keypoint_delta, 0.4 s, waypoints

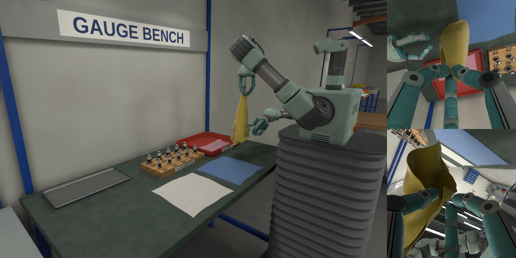R 354 367 1306, -64 26 -72, 75 0 -66, 16, tips 0 -29 146, 9 5 147, -9 5 147. L 281 137 1248, 0 100 0, -45 0 -89, 4, tips 0 9 147, 9 -6 147, -8 -6 147. Base. Camera 1372, 0 26 97, 100 0 0

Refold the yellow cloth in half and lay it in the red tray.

R467497457503501497497501503t500500500i500500500m501499500 L500500500502500504498500496t500498499i500501500m500501500
